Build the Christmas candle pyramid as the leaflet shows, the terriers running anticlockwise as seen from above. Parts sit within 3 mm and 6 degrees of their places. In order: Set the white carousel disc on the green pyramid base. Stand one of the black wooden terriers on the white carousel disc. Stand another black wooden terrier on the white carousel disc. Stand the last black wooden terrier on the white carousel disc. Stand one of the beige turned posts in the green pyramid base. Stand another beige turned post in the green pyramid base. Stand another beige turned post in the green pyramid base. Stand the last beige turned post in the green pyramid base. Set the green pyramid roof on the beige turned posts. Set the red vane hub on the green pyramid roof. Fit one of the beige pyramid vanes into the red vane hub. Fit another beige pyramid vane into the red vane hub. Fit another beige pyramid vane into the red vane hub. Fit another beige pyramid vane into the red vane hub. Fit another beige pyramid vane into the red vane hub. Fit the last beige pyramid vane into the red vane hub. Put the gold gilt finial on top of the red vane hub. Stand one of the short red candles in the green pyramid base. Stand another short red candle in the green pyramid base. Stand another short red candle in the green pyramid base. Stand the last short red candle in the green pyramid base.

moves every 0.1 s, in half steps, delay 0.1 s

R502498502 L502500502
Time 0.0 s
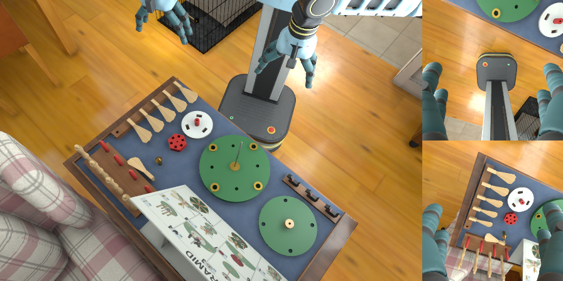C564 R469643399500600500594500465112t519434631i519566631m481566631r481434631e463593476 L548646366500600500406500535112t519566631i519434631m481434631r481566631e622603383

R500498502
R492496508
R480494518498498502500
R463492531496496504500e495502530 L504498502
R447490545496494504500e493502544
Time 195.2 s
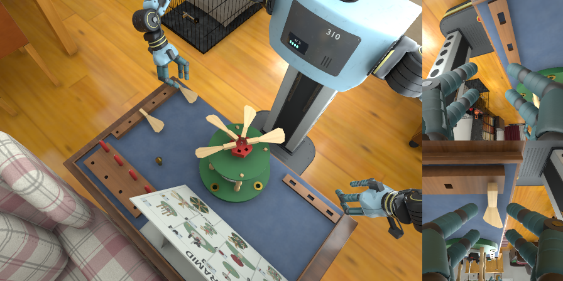C564 R474707407538585464569499572031t519476631i519524631m481524631r481476631e491639489 L594689296482590539409500458033t519524631i519475631m481475631r481524631e672636310

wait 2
R504514498t500505500i500494500m500495500r500505500
R508526496
R508532496500500502500t500505500i500494500m500495500r500505500
R506526496t500505500i500494500m500495500r500505500
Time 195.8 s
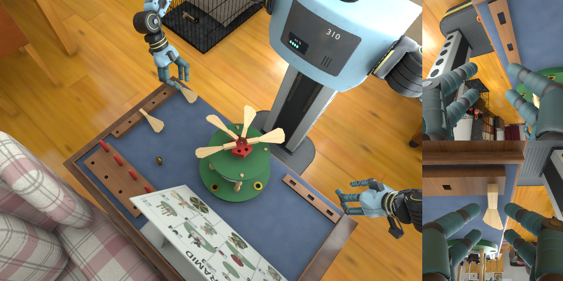C564 R474709406538585464569499572024t519480631i519520631m481521631r481479631e490639489 L594689296482590539409500458033t519524631i519475631m481475631r481524631e672636310

Rt500505500i500494500m500495500r500505500
R504506500t500505500i500494500m500495500r500505500
R502500502t500505500i500494500m500495500r500505500
Rt500505500i500500499m500495500r500505500
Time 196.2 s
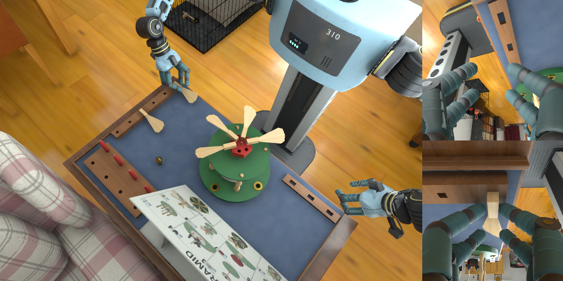C564 R475713406537586464569500572012t519485631i519514631m481516631r481484631e489639488 L594689296482590539409500458033t519524631i519475631m481475631r481524631e672636310

Rt500501500m500495500r500505500
Rm500495500r500505500
Ri500499500m500495500r500505500
Rt500499500i500500501m500495500r500505500
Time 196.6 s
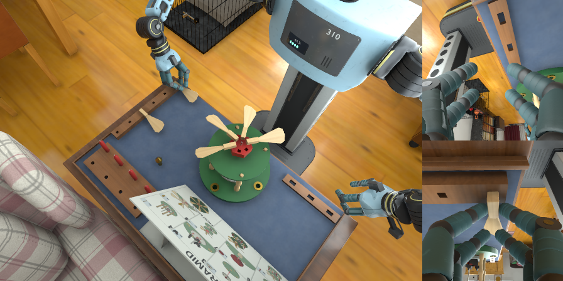C564 R475713406537586464569500572010t519488631i519514631m481510631r481490631e489639488 L594689296482590540409500458033t519524631i519475631m481475631r481524631e672636309

Rt500505498i500493498m500494497r500506497
Rt500515493i500479490m500481489r500519489
Rt500522489i500469482m500471480r500529480
Rt500514493i500477488m500480488r500520488
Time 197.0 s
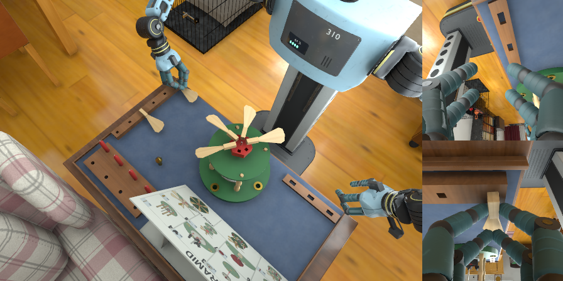C564 R475713406537586464570500572007t518490630i519513631m481506630r481494630e489639488 L594689296482590539409500458033t519524631i519475631m481475631r481524631e672636309

Rt500509496i500484492m500486492r500514492
hold
hold
R500500500
R498500498
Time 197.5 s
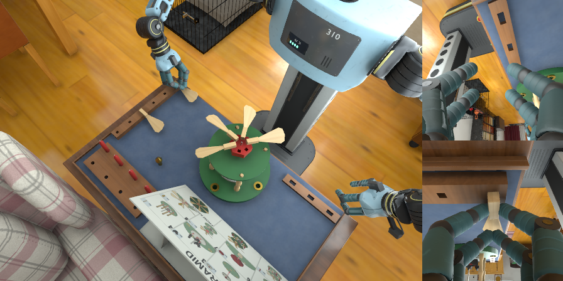C564 R475713406537586464570500572006t518490630i519513631m481505630r481495630e490639488 L594689296482590539409500458033t519524631i519475631m481475631r481524631e672636310

R498498498
R500496500
R500494500
R500490500500500500500
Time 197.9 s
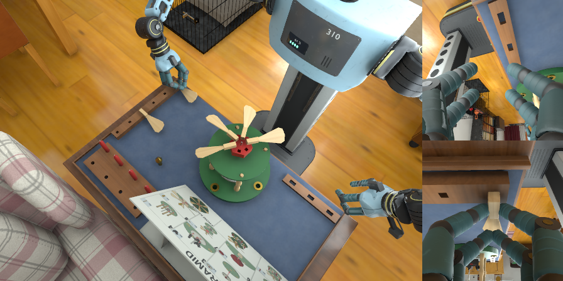C564 R475712405537586464570500572006t519490630i519513631m481505630r481495630e489638487 L594689296482590539409500458033t519524631i519475631m481475631r481524631e672636310

R500480500
R502468500t500512495i500480490m500483490r500517490
R506450494t500514493i500476487m500479487r500521487
R514436484t500511495i500482490m500478487r500522487
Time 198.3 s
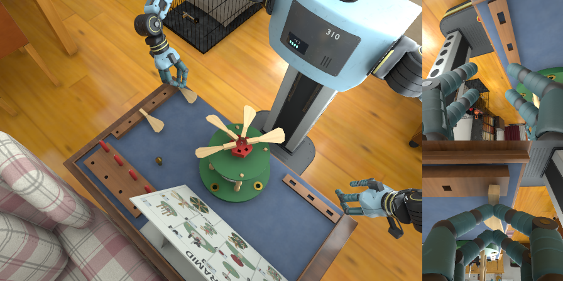C564 R474709405537586464570500572000t519495628i519507628m481505630r481495630e490638488 L594689296482590539409500458033t519524631i519475631m481475631r481524631e672636310

R527422461t500507497i500488494m500484491r500516491
R541412439t500508496i500486493m500482490r500518490
R550410423t500510495i500483491m500479488r500521488
R554410417500502500500t500513493i500480488m500476484r500524484
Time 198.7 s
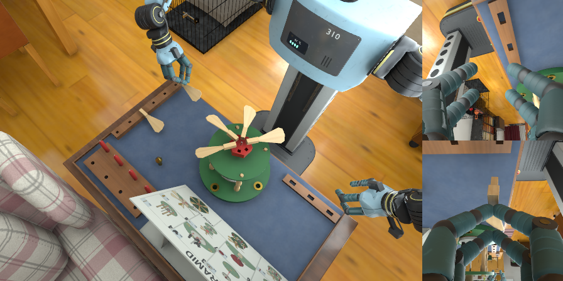C564 R479695398537586465570500572000t519495628i519507628m481505630r481495630e489638488 L594689296482590539409500458033t519524631i519475631m481475631r481524631e672636309

R556410415t500515492i500477486m500473482r500527482
R556412415t500515491i500476485m500472481r500528481
R556412415t500516491i500475484m500471480r500529480
R554414415498502498500t500517490i500474483m500470479r500530479
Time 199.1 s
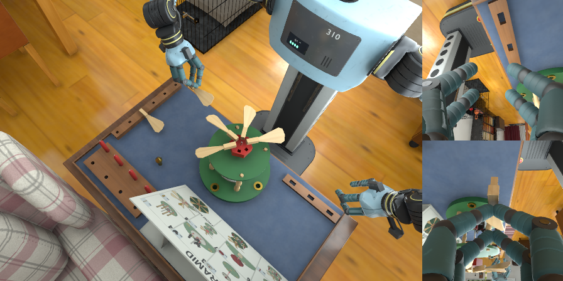C564 R489679382536586465570500571000t519495628i519507628m481505630r481495630e481633479 L594689296482590539409500458033t519524631i519475631m481475631r481524631e672636310

R556416413i500473482m500470478r500530478e458446419
R560424409t500518489i500472481m500469477r500531477
R562436403498502500500
R566450397
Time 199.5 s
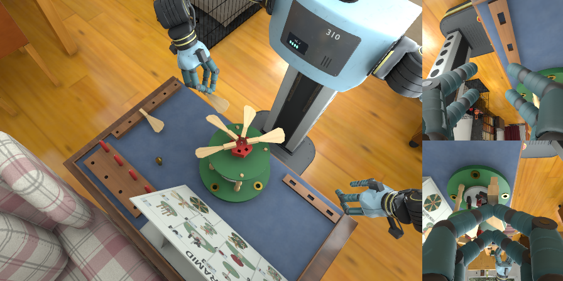C564 R499665366536586465571499571000t518495628i519507628m481505630r481495630e473624464 L594689296482590539409500458033t519524631i519475631m481475631r481524631e672636310

R570466393
R570480389
R570490389496502500500
R572496387e516464374
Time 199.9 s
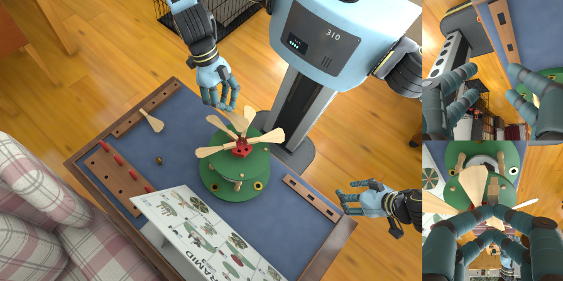C564 R511659347536586465571500570000t518495628i519507628m481505630r481495630e470615443 L594689296482590539409500458033t519524631i519475631m481475631r481524631e672636310

R572500389
R568504391498502500500
R558516407
R545526427
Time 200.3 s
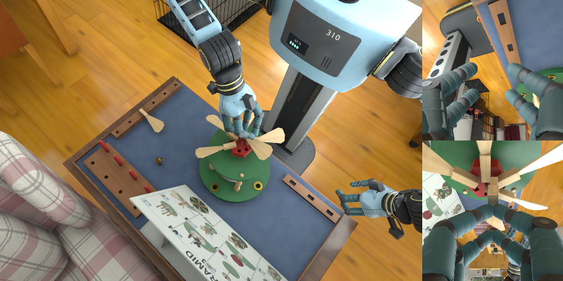C564 R524659327535587464572500570000t518495628i519507628m481505630r481495630e474609420 L594689296482590539409500458033t519524631i519475631m481475631r481524631e672636310

R525528457496502500500
R508522482
R498514498
Rt500513493i500479488m500475484r500525484
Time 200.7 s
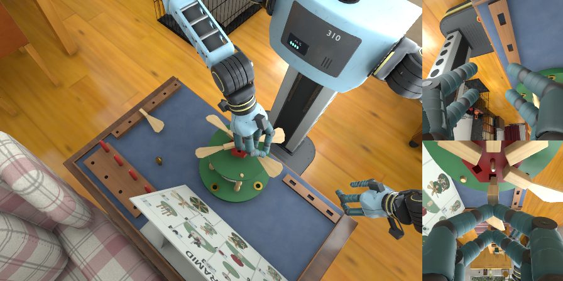C564 R529664319535586463572500569000t518495628i519507628m481505630r481495630e478610409 L594689296481590540409500458033t519524631i519475631m481475631r481524631e672636310

Rt500507497i500487494m500483491r500517491
Rt500505498i500490496m500486493r500514493
Ri500490495
Rt500506497
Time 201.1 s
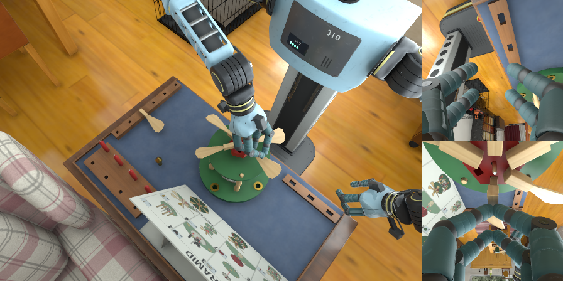C564 R529664319535586463572501569000t518495629i519507629m481505630r481495630e477610409 L594689296481590540409500458033t519524631i519475631m481475631r481524631e672636310

R500498504t500495502i500505502m500499501r500501501
R500498506t500499501i500499501m500496499r500504499
R500498506t500505498i500491496m500488494r500512494
R500498506t500513494i500481490m500478487r500522487
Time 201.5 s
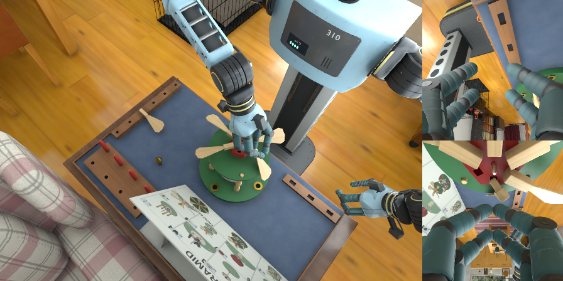C564 R529664319535586463572501569000t518493630i519507629m481506631r481494631e477610409 L594689296481590540409500458033t519524631i519475631m481475631r481524631e672636310

Rt500501502i500499502m500498500r500502500
Rt500501502
hold
Rt500503499i500496499m500494498r500506498
R494496510t500504498i500494497m500492497r500508497 L494494506502500502500t500495500i500505500m500505500r500495500
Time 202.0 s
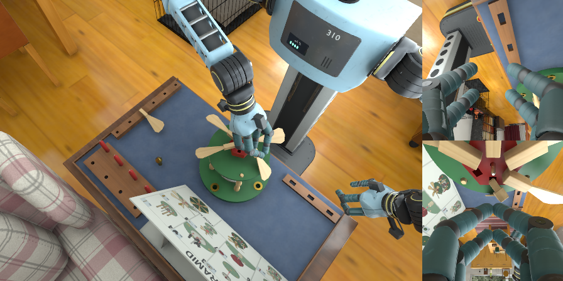C564 R529664320535586463572501569000t518494632i519508632m481507632r481493632e477610410 L594689296481590540409500458033t519524631i519475631m481475631r481524631e672636310

R492496512500502500500 L492494506502500504500
R494496510 Li500505500m500505500
Ri500495498r500507497 Li500504499m500503499r500497499
Rm500494497r500506497 Lt500492498i500513496m500512496r500488496
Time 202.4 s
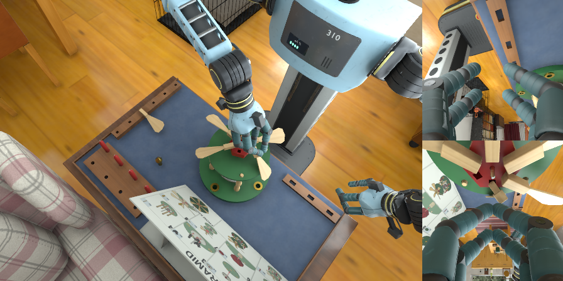C564 R528664321535586462573501568000t518494631i519507631m481506632r481494632e477610411 L593689297480589540409499458024t519520631i519479631m481480631r481520631e672636309

R498498506i500496498 L496496504500500502500t500498499i500504499m500504499r500496499
R483490526502504500500t500498499i500501499m500500498r500500498 L478484512506500510500t500501501i500498501m500498501r500502501
R463480553504508500500t500489500i500510500m500510500r500490500 L452472521512500522500i500495502m500496502r500505502
R442476579506512502500t500483500i500515500m500517500r500483500 L427462531521498538500
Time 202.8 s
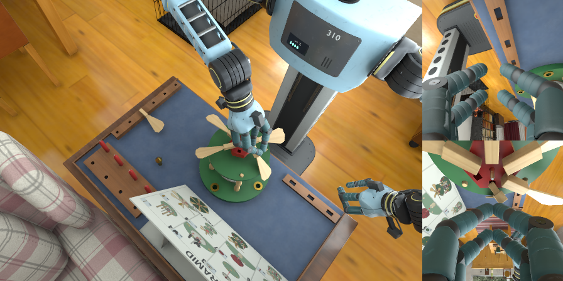C564 R527663322534586462573500568000t518494631i519508631m481506631r481493631e476610412 L592688297478588541409498458015t519517630i519485630m481485630r481515629e672636309

R430478595508516502500i500514500m500516500 L411460540527498551500r500501501
R424480602510520504500t500492500i500509500m500510500 L403462542531496561500
R422480604512522504500 L405466542533494567500
R422482604514522504500i500501500m500501500r500499500 L407468540533492571500
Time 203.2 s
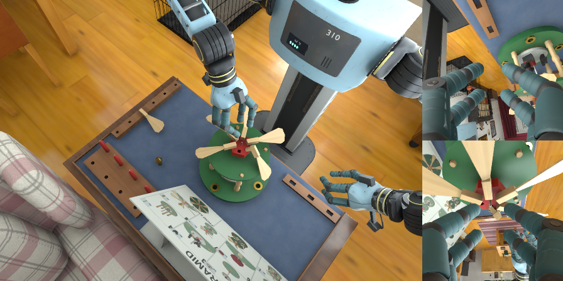C564 R515659337530588463579499561028t518478631i519522631m481522631r481478631e472609429 L577681303456573553413480456020t519518631i519482631m481482631r481518631e670636307

R422482606514524504500e502510604 L407468540531490571500
R422482606514526506500 L403466542529488571500
R422482606512526506500 L401468544527486569500
R422482606512526506500 L405472544525486562500
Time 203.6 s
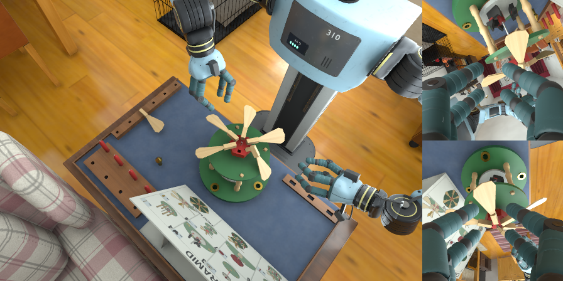C564 R501656354522591465588497548030t518477631i519523631m481523631r481477631e472611448 L559674311430537562429455446020t519518631i519482631m481482631r481518631e667636304

R422482604510524504500 L411478540521486550500
R422482604510524504500 L425488539513490532500
R424482602510522504500 L441496537506494518500e447502467
R432484595508518504500 L465498527
